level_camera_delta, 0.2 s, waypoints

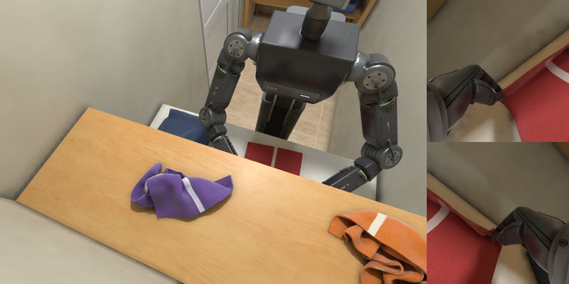R 30 945 91, -8 88 -46, -29 -47 -83, 0, tips 12 37 104, 13 49 106, 5 38 53, -8 36 47, -18 35 42. L 249 946 21, -24 88 -40, 32 46 83, 0, tips 12 -34 104, 14 -42 105, 5 -38 53, -8 -36 47, -18 -35 42. Base. Camera 1009, -5 89 46, 100 6 0

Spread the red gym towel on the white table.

R505520510478502507500t507539472i511456469m500500500r500500500l500499501 L510520525478498509500t508460472i509539469m500500500r500500500l501501501 B500500500
